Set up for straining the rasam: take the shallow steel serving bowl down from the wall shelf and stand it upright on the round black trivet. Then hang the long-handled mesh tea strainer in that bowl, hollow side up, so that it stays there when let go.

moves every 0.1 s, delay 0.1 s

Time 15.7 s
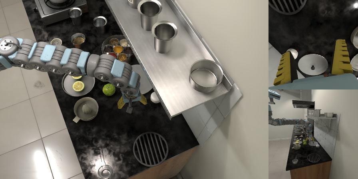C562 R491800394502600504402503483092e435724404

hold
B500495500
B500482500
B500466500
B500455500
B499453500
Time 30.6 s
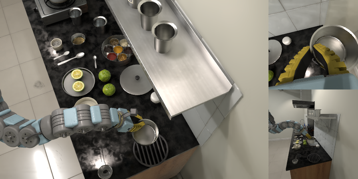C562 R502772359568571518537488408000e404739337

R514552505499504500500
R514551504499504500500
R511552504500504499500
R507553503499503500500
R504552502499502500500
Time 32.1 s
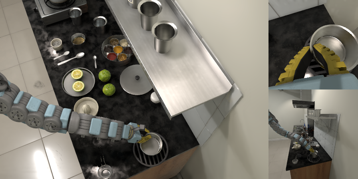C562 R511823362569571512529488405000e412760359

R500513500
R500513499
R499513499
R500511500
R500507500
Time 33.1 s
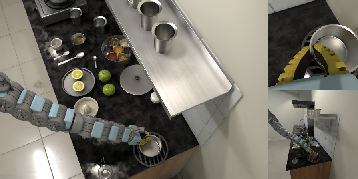C562 R511831362569571512529488405008e415762361

R487481498
R481476496
R479473496
R477476497500502500500
R480484498501509499500
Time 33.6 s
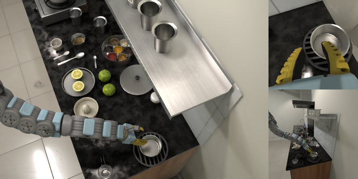C562 R504820361569572511529487405045e403762353

R483490498501515498497
R483493498501517498497
R482493498501517498500
R481495498502518498500
R481496498502518498500
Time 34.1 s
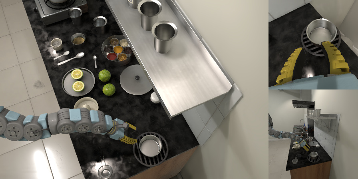C562 R493814359571570494503488401043e391763350

R480498497501518499500
R481496497501518499500
R481497497501518499500
R480498497500518499497e493504515
R479500497500519499500
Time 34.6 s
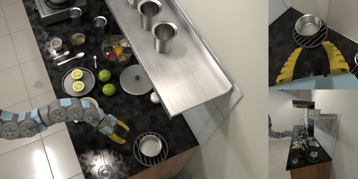C562 R482812358567568472469491405043e384767356

R479500497501519499500
R480500498501518499500
R480501498500518499500
R479502498500519499500
R478504498501519500500
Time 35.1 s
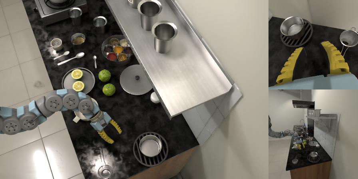C562 R470812356557567451439495421041e381770365

R479504498501518500500
R479504497500518499497
R479505498500519500500
R480506497501518500500
R483507497501518500500
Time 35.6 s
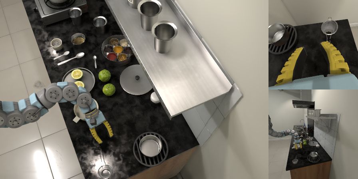C562 R459813355538566436415498447039e381772375

R485510495501517500500
R489513492501514499500
R489519487500509500500
R493520487500504501500
R499516490
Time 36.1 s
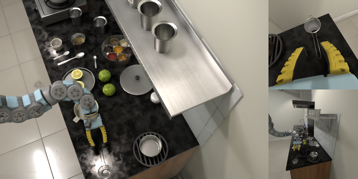C562 R451820351521567429404500472039e383774380

R501508495
R500502499
hold
hold
R502507495
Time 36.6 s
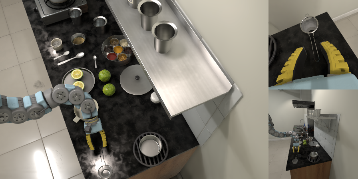C562 R451824348520567429404500473039e383775379

R503514490
R503516488
R504516488500500499500
R505516488
R504517487
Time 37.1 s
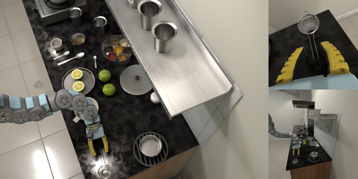C562 R453832342520567428404500473039e385776377

R505514490
R503511492
R500506496
R500502499
R500501500500499500461
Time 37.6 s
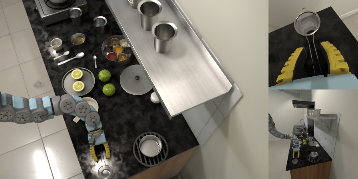C562 R454838338520567428404500473039e387777376

R500500500
hold
hold
hold
hold
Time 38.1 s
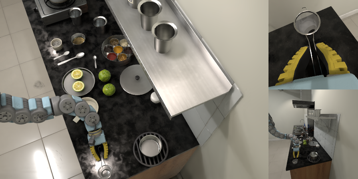C562 R454838338521567429404500472014e386778376

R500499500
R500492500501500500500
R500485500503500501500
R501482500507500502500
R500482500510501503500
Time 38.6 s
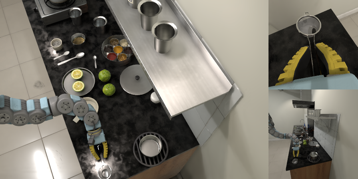C562 R454834338520570431404500472013e386777374

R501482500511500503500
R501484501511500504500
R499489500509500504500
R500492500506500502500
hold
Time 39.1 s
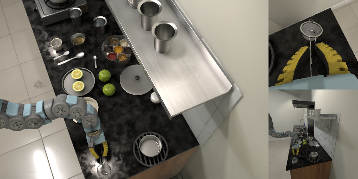C562 R454825338517582445404500472014e386771367

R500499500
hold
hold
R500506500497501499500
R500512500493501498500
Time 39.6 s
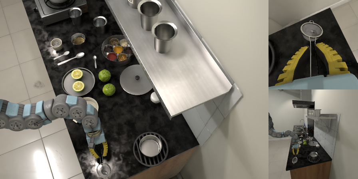C562 R454825338516582446404500472013e387771366

R500517500489500497500
R501519500487499496500
R499518500489500496500
R499514500492500497500
R500513500496499498500
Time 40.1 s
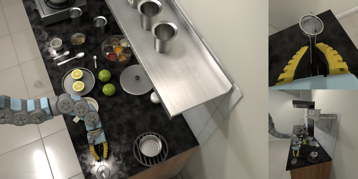C562 R454834338519569430404500473012e386776374

R500513500500499499528
R499508499501500500500
R500502500501500500500
hold
hold
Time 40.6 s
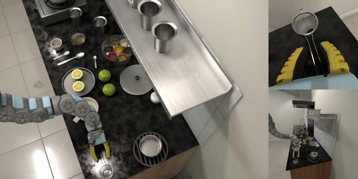C562 R454838338520567428404500473039e387778376

hold
hold
hold
hold
hold
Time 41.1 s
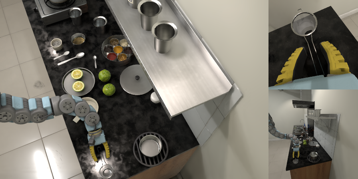C562 R454838338520567429404500473039e387778376

hold
hold
hold
hold
hold
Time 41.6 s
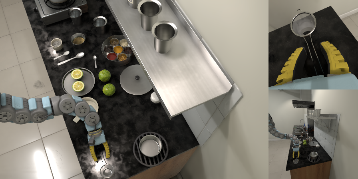C562 R454838338520567429404500473039e387778376

hold
hold
R501500499500496500495
R501500498500493500493
R500500498500492500500
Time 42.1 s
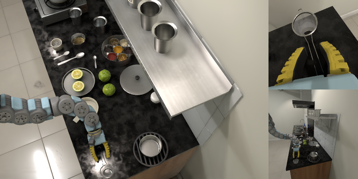C562 R454838338523567430405500469033e386778375

R501499500500493500500
hold
hold
R500501500500500500467
R499501500
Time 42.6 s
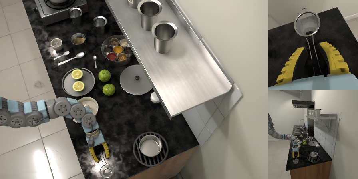C562 R454838338528567432408500462030e382779372

hold
hold
R500499500
R500492500
R500485500502500501500
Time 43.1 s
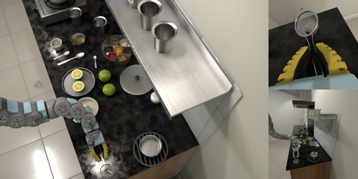C562 R454837338528567432408500462013e381779372

R500482500507500502500
R501482500510500504500
R502482500511500505500e507486483
R501483500510500505500
R501486500508500503500
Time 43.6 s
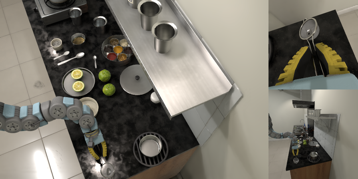C562 R454828338524578443408500461011e382774365

R501492500506500502500
R502496500503500501500
hold
hold
hold
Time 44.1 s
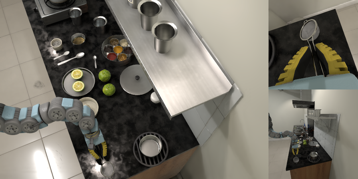C562 R454825338522583449408500461011e383771362

R502497501499500497500
R504495501498500493500
R505493501498499489500
R506491501497498487500
R506491501497498486500
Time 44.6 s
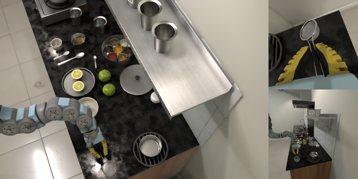C562 R456822338532578447409511460011e380772362

R507490502497498484500
R507489502496498484500
R509489503496498484500
R508490502497498485500
R506491501497498487500
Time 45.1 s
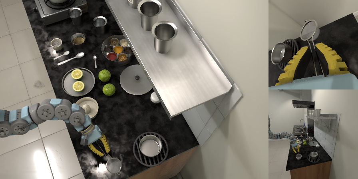C562 R461816340555562444417533456011e370776362

R504493501498499490500
R504495502499499493500
hold
hold
R509497503500498500500
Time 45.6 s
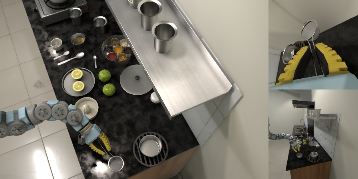C562 R462814340563553443423543454011e366778362

R520494509500495499500
R532492515500492499500
R538493519500490499500
R542493521500489499500
R544495522500488499500
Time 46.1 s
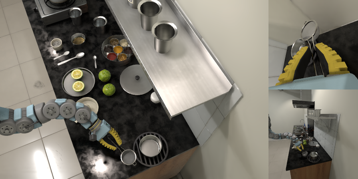C562 R477810347571552451430544444011e375777364

R544498521500488499500
R542501522500488499500
R534513518500490499500
R524524513501493499500
R511525507501496500500
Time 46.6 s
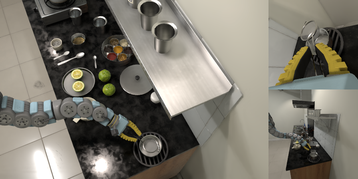C562 R500813358580550466443545431011e391773369

R503518503
R499510500
hold
R500501500
hold
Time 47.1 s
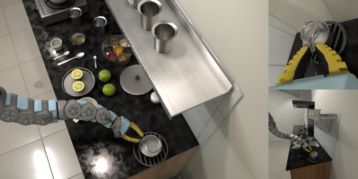C562 R501820359580550468444545430011e394774372

R500501500
R499505499
R499509499500500501500
R498510499
R498509500
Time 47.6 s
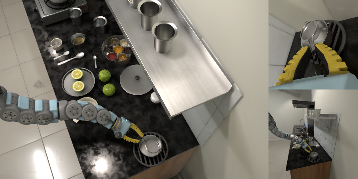C562 R501823359580551468444545430011e395775372

R499506500
hold
hold
R500500501500499501531
R499499500500499501533
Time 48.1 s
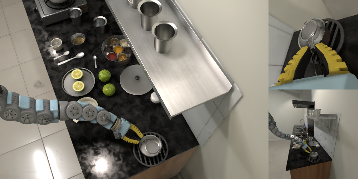C562 R501825359580551468444545430011e395775373

R495492498
R490484497500500500529
R485476495e482497483
R483467495500500499513e481494479
R481467494
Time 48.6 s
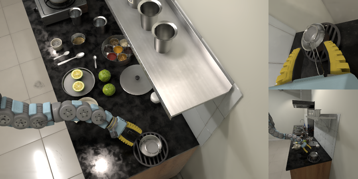C562 R496815357580551469444544430057e389775368

R482469495500500500506
R486476496
R490484497
R496490498
hold
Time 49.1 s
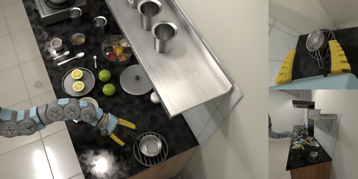C562 R487802356580552469444544430071e381771359

hold
hold
hold
hold
hold
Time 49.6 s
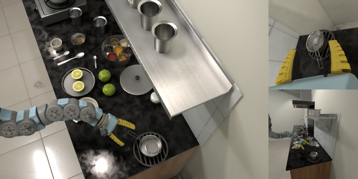C562 R487802355580551469444544430071e381771359

hold
hold
hold
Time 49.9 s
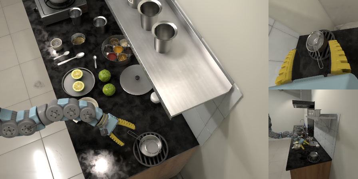C562 R487802355580551469444544430071e381771359

hold
hold
hold
hold
hold
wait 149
done
